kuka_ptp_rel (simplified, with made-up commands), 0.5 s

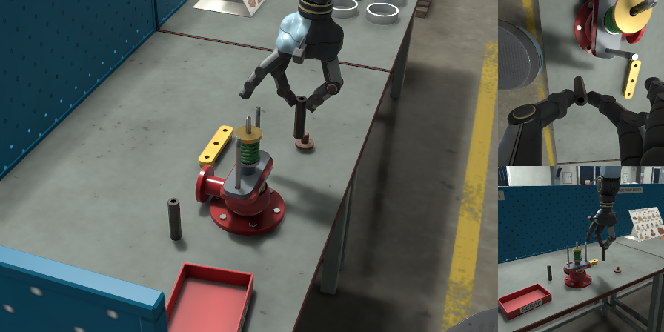R joints -23 45 -12 117 27 16 -15, 634 128 206, 7 0 -100, 100 6 7, 15, tips 0 -21 176, 30 103 173, 0 18 178, -30 107 171. Torso joints 754. Camera 277 1169 881, 32 -72 -61, -91 -42 1

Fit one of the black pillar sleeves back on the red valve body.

PTP_REL {A1 -12.74, A2 -3.78, A3 -7.05, A4 -5.19, A5 -1.62, A6 10.69, A7 9.56}
GRIP(0.2)
SET_index({index_x 0.0, index_y -5.1, index_z 1.8})
SET_ring({ring_x 0.0, ring_y -1.2, ring_z 0.4})
